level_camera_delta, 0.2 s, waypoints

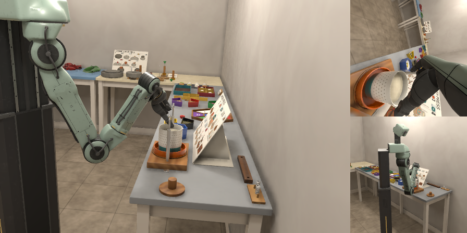R -11 439 1392, 55 82 14, -24 0 97, 83, tips 19 -13 147, 20 125 148, 8 53 90, -13 48 80. Base. Camera 632, 2 29 96, 100 -5 0

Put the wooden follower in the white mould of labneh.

R470490460500501500482t500513501i500487501m500500500r500499500 B500500501
